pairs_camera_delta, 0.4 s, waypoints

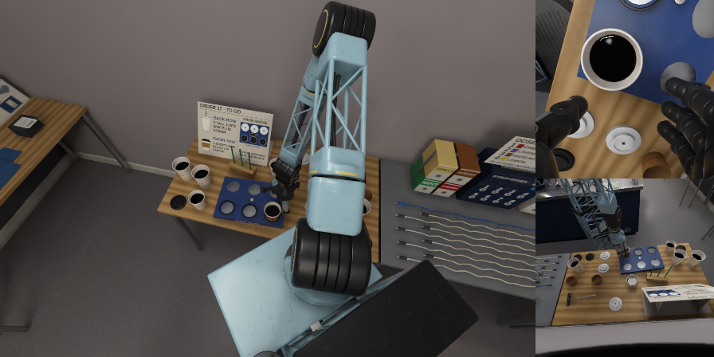R 68 104 1160, -1 51 86, -14 -85 50, 89, tips 0 -57 176, 30 55 178, 0 55 179, -30 55 178. Base. Camera 1177, 0 -54 -84

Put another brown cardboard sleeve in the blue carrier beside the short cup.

position x=+70 y=-28 z=+32 rotation rx=-0.2 ry=-13.8 rz=-23.0 grip=+1 thumb thumb_x=+0 thumb_y=+0 thumb_z=+0 index index_x=+0 index_y=+0 index_z=+0 middle middle_x=+0 middle_y=+0 middle_z=+0 ring ring_x=+0 ring_y=+0 ring_z=+0 | base forward=+0 left=+0 turn_left=+0.0
